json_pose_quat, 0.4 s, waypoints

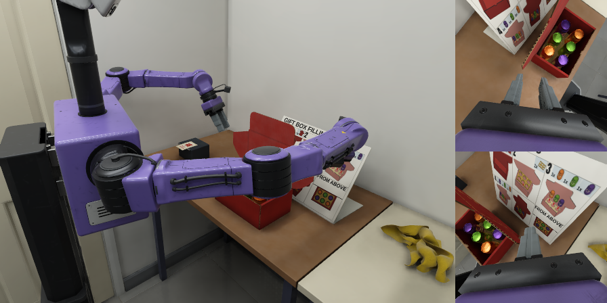R 718 -164 1094, 32 59 -75, 87 -50 -2, 0. L 549 262 1100, 28 -40 -87, -81 -59 1, 35. Base. Camera 10 -817 1565, 42 80 -43, 89 -46 1
{"right": {"position": [0.718, -0.164, 1.094], "rotation": [0.188, -0.811, -0.464, -0.303], "gripper": 0.000}, "left": {"position": [0.549, 0.262, 1.100], "rotation": [0.119, 0.862, -0.438, 0.225], "gripper": 0.035}, "base": [0.000, 0.000, 0.000]}

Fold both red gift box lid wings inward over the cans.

{"right": {"position": [0.721, -0.128, 1.071], "rotation": [0.219, -0.755, -0.535, -0.310]}, "left": {"position": [0.576, 0.265, 1.105], "rotation": [0.150, 0.789, -0.558, 0.210]}}
